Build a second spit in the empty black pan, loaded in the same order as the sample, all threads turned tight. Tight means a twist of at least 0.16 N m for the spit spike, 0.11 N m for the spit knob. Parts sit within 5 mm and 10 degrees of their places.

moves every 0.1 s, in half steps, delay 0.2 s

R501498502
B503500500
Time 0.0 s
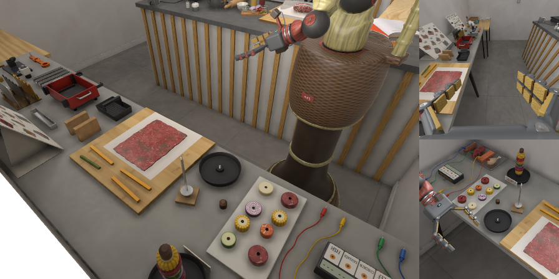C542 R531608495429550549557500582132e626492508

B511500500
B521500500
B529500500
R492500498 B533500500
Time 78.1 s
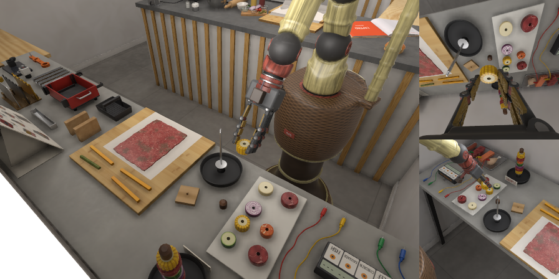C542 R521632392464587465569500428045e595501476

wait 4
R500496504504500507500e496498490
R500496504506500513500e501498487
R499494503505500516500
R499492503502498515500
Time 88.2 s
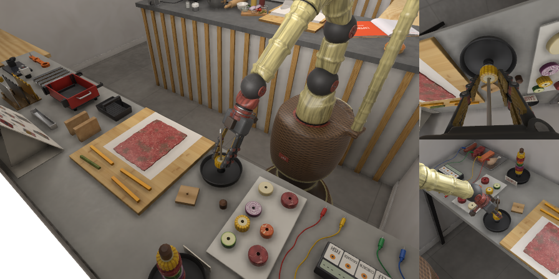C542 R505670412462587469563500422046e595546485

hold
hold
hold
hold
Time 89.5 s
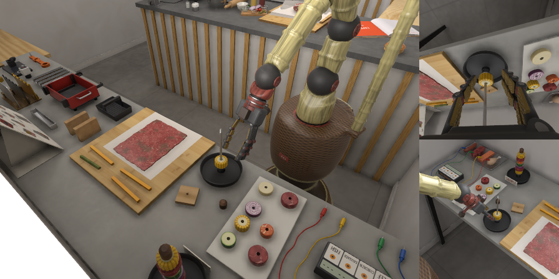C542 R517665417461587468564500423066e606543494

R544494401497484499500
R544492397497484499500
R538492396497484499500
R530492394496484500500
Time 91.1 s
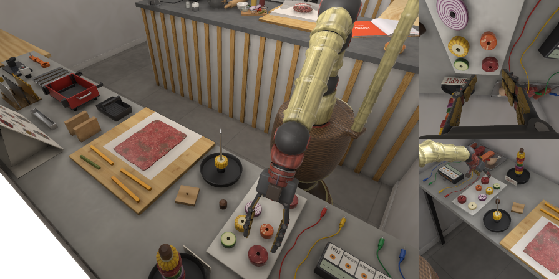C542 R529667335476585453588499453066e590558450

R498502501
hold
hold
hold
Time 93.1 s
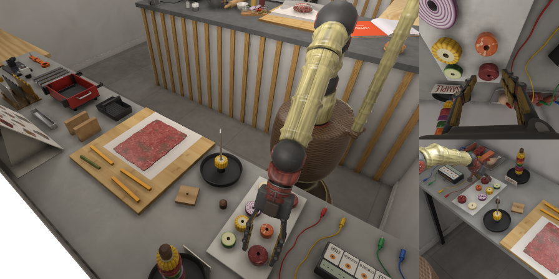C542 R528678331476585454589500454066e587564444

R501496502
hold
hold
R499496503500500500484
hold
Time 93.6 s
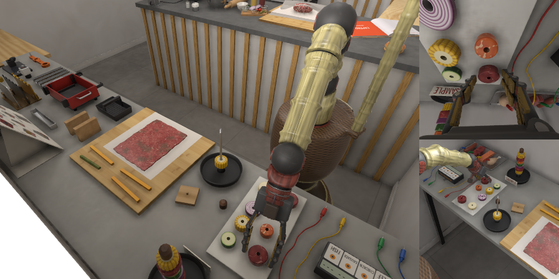C542 R528679331476585453589500454066e586565443

hold
hold
hold
hold
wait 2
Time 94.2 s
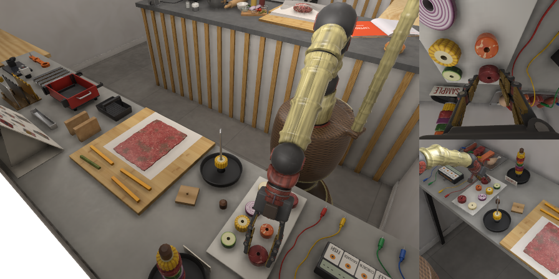C542 R528679331476585454589500454052e586565443

R501494502
R501482502
R500466504
R500440507
R498422515500502500500
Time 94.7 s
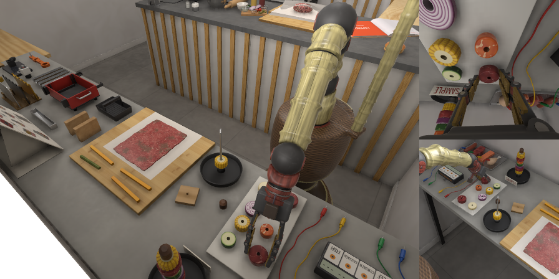C542 R528679331476585454589500454051e586565443

R492418536500506500500
R483424560500510500500
R479432579500514500500
R474436590500516500500
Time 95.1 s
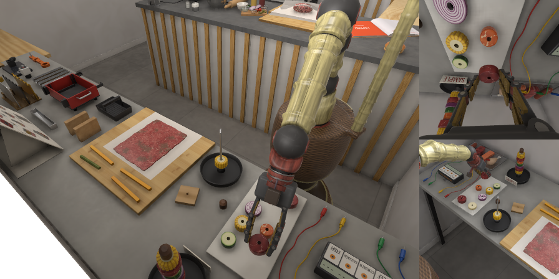C542 R527663336475585454587500451051e590556453

R474440594500518500500
R472440595500518500500
R473440597502518499500
R473440597502518499500
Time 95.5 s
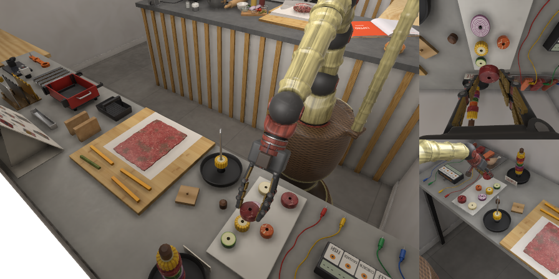C542 R522651352470585456582499443051e594550465

R474440594502518499500
R472440595500516500500
R473440597500516500500
R473442597503518501500
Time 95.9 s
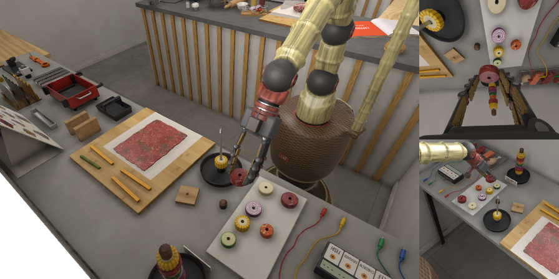C542 R516639372465585460574499433051e600544479

R473446597503516501500
R472456595502514499500
R474468590
R478484582503504501500
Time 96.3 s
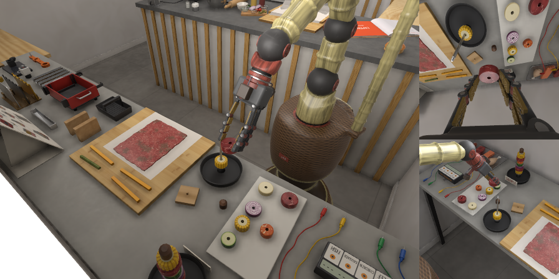C542 R510626395460585465565499424051e608540493

R484498564
R489506547500502500500
R493512526500502500500
R497512511
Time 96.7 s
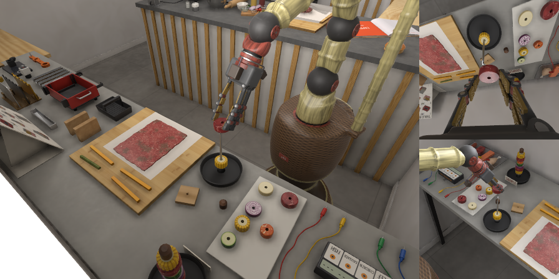C542 R506623409459585466563499422051e611539498

R500508504
hold
hold
hold
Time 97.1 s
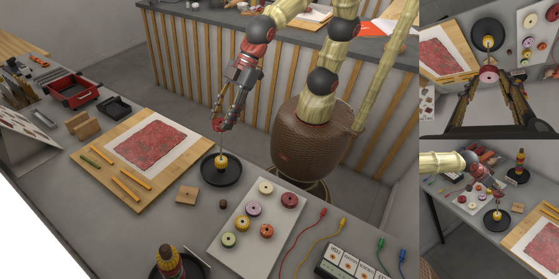C542 R505626412459585467562499422051e612540498

hold
R500504504
R500512504
R502518503
R502518503
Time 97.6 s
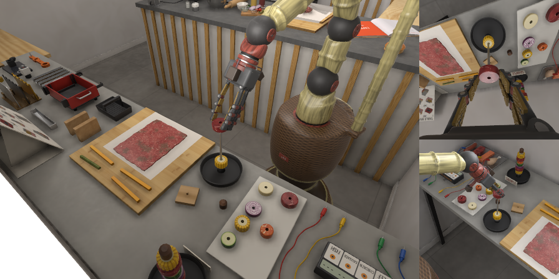C542 R505627412459585467562499422051e612540498

R502520503
R499524503
R499542503
R499562503
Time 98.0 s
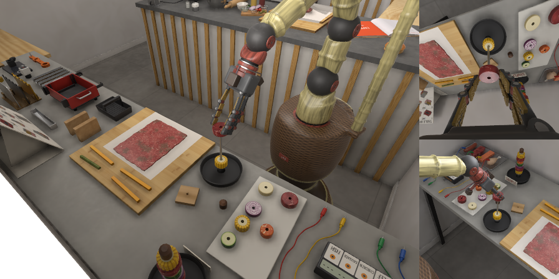C542 R505632412459585467562499422051e611540498

R501576502
R502580503
R502576503
R500566504
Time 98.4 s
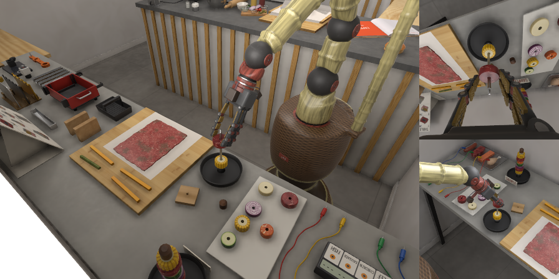C542 R505649412459585467562499422051e606542494

R500552504
R502540503
R501524502
R501514502
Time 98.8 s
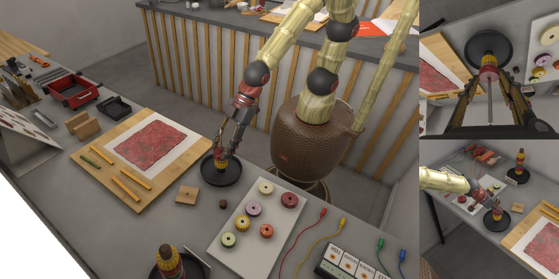C542 R505661412459585467562499422051e602544490

hold
R500500504
hold
hold
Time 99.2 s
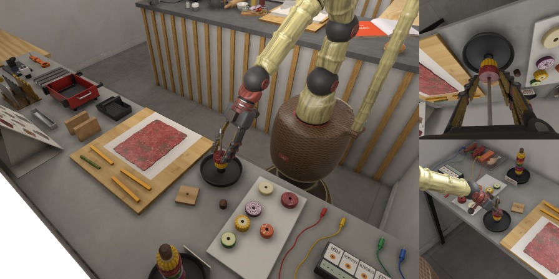C542 R505664412459585467562499422051e600545489

R501496502500500500513
hold
hold
hold
hold
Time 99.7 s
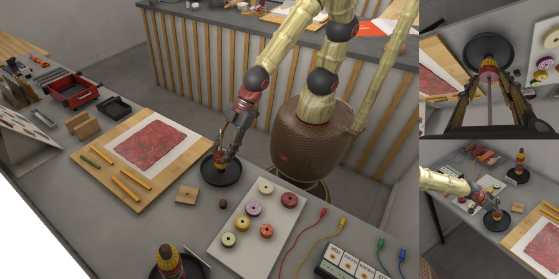C542 R505664412459585467562499422051e600545489

hold
hold
hold
R502496503
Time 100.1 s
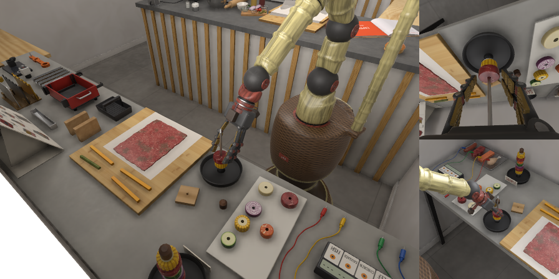C542 R505664412459585467562499422064e600545489

R509492511
R522486519
R539478532
R549472537
R549474521500496500500
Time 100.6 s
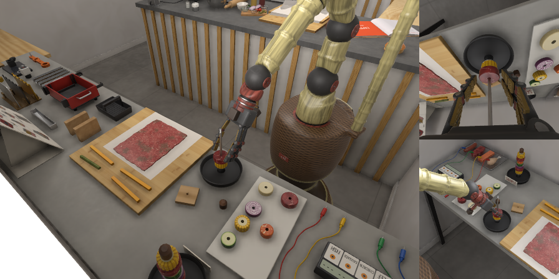C542 R508662415459585467562499422064e605543493

R542478492502492499500
R534480453502488496500
R529482418502484496500
R529488399502482496500
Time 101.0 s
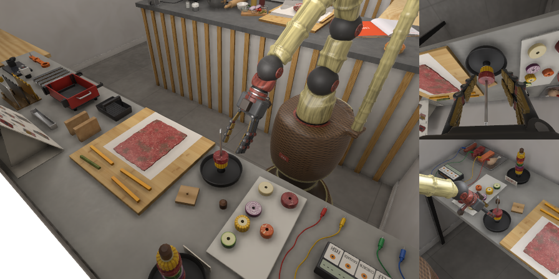C542 R517658418460585466564500423064e612542498

R533494394502480496500
R535506393501480497500
R532520397501480497500
R529532406501480497500
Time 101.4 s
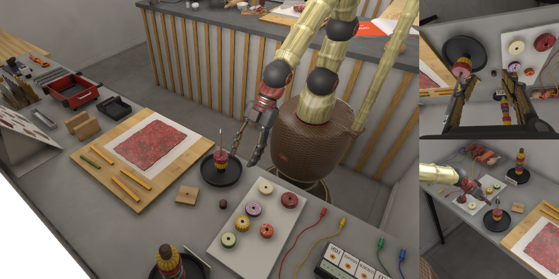C542 R524656398466587464573500432064e607543491

R524536419501484497500
R518540442499488498500
R510538463499492498500
R504528483
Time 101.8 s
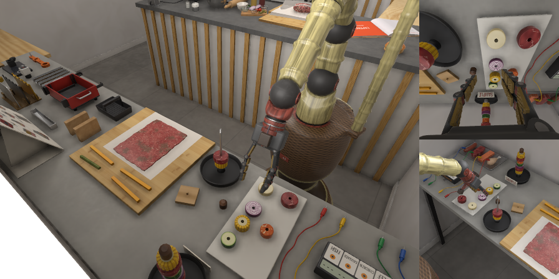C542 R530662377473588462581500442064e600546477

R501516494498498501500
R500506500
hold
R499498503
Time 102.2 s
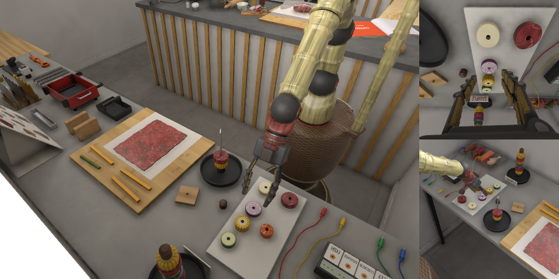C542 R531669371474588461583500445064e597549471

hold
hold
hold
R500506500
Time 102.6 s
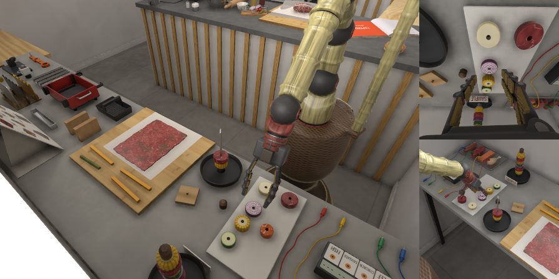C542 R531670371474588460584500445064e597549471

R498518497
R496530493
R494532494499500498500
R495530496
R496522498
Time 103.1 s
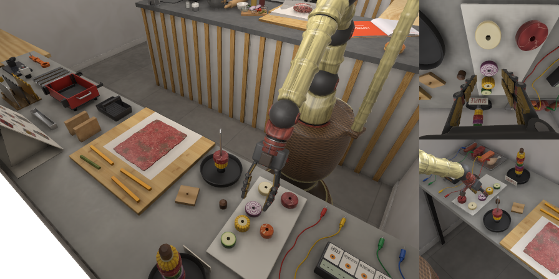C542 R530674370474588461584500445064e595551468

R499514498
R500508500
hold
hold
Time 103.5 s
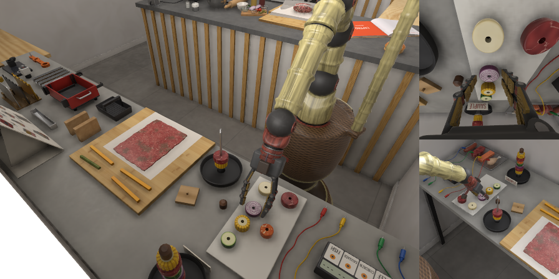C542 R529680369475588460584499445064e592553465

hold
R500496504500500500483
hold
hold
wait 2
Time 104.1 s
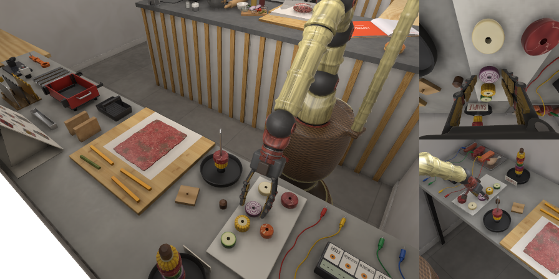C542 R529680369475588460584499445064e592554465

hold
hold
hold
R501490502
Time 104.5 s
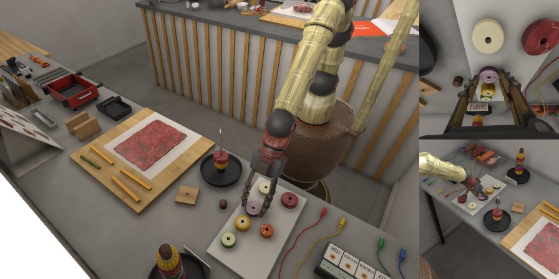C542 R529680369475588460584499445050e592553465

R501478502500500500497
R499456503
R499432506
R493414516500504500500
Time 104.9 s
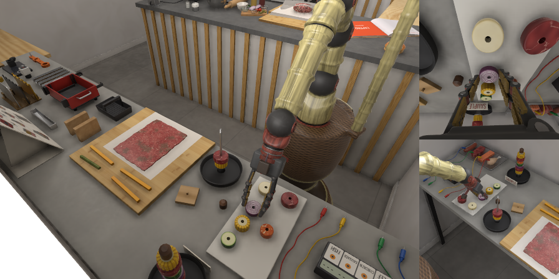C542 R529679369475588460584499445049e593553465

R484408531500508500500
R475408546500514500500
R468412558500518500500
R466412562500518500500
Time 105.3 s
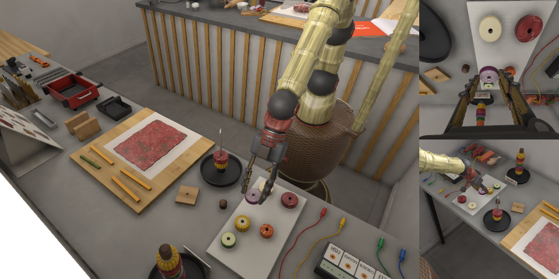C542 R527660373473588461581499442049e599546476

R464414563500518500500
R464412563500520500500
R465412565503520501500
R464416567503518501500
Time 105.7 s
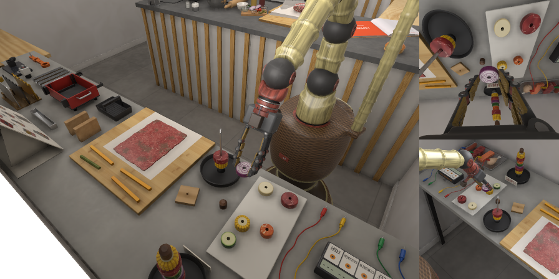C542 R521644384469588464574499433049e603543484

R462428571500516500500
R459446573500512500500
R460466572
R466486562503504501500
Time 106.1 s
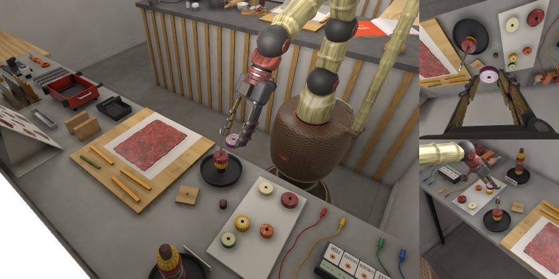C542 R512626400465588469564498423049e608540494

R474502549
R484510534
R493512516
R499508506
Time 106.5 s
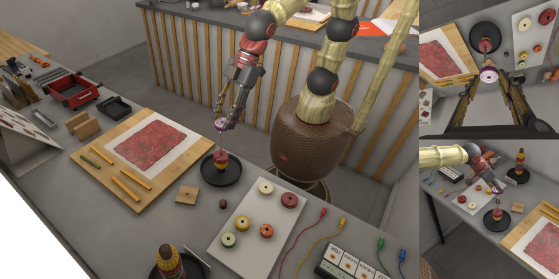C542 R506624410464588470562499422049e609540496

R500504504
hold
hold
R501496502
